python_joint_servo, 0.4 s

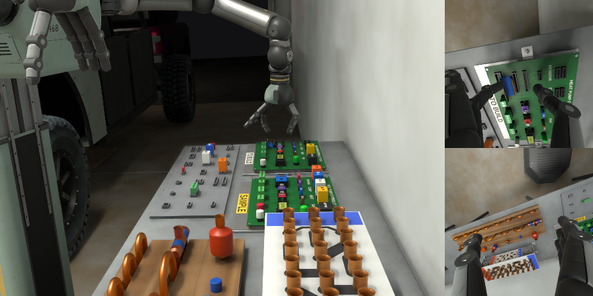R joints 160 58 -143 124 -84 32 51, 404 -358 375, 0 0 -100, 0 100 0, 126, tips 0 -75 145, 23 74 147, 0 74 147, -23 74 147. L joints 88 62 -112 78 -69 5 -72, 507 497 68, -4 0 -100, 100 3 -4, 52, tips 0 34 146, 23 -98 133, 0 -35 147, -23 -102 130. Torso joints 762. Base. Camera 929 -999 448, -37 89 -27, 93 37 -6
right.servo_j([2.795, 1.021, -2.491, 2.161, -1.460, 0.555, 0.893])
right.gripper.move(0.126)
right.move_thumb(0.000, -0.075, 0.145)
right.move_index(0.023, 0.074, 0.147)
right.move_middle(0.000, 0.074, 0.147)
right.move_ring(-0.023, 0.074, 0.147)
left.servo_j([1.538, 1.081, -1.954, 1.356, -1.203, 0.087, -1.248])
left.gripper.move(0.052)
left.move_thumb(0.000, 0.034, 0.146)
left.move_index(0.023, -0.098, 0.133)
left.move_middle(0.000, -0.035, 0.147)
left.move_ring(-0.023, -0.102, 0.130)
torso.move(0.762)
base.move(0.000, 0.000, 0.000)

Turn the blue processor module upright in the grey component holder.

right.servo_j([2.801, 1.018, -2.489, 2.158, -1.466, 0.563, 0.890])
left.servo_j([1.623, 0.997, -2.103, 1.305, -1.218, 0.209, -1.751])
left.gripper.move(0.060)
left.move_thumb(0.000, 0.040, 0.145)
left.move_index(0.023, -0.102, 0.129)
left.move_middle(0.000, -0.039, 0.146)
left.move_ring(-0.023, -0.102, 0.129)
torso.move(0.759)
